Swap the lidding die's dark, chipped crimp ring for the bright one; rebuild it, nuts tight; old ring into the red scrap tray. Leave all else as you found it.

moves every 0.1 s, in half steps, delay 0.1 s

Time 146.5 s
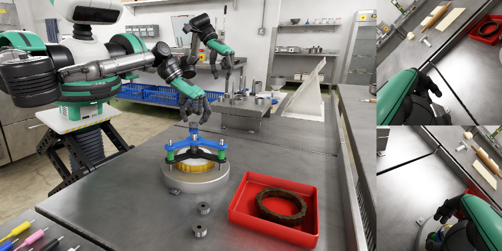C520 R503561426500600500597500474036t519522624i523572626m506573625r490540566l478539559e418522372 L532533471505600496423507563020t515477624i515429626m506456574r490459566l478461559e498536556

R473502429t496498500
R484504425m497489499
R525504446m498488498
R568498477i498490499m500497500
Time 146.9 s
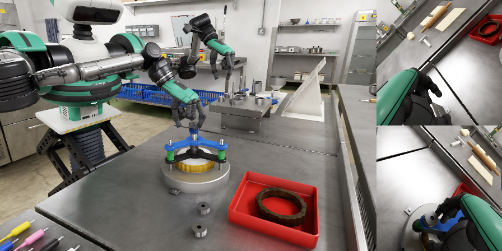C520 R499562413500600500597500474039t516521624i524577626m506573625r490540566l478539559e409522366 L532533470505600496423507563020t515477624i515429626m506456574r490459566l478461559e498536556

R562498514i500498499m500501500
R533500540
R517500552i500501500
R510498561
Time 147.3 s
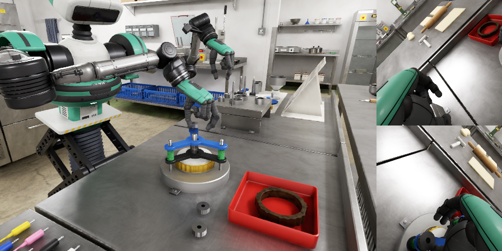C520 R509562415499600500596501473041t504516624i524572625m506573625r490540566l478539559e416522371 L532533470505600496423507563020t515477624i515429626m506456574r490459566l478461559e498536556

R476498564t517508501
R442500548t517515500
R439502498t505506499
R458500453t498500500e453510466
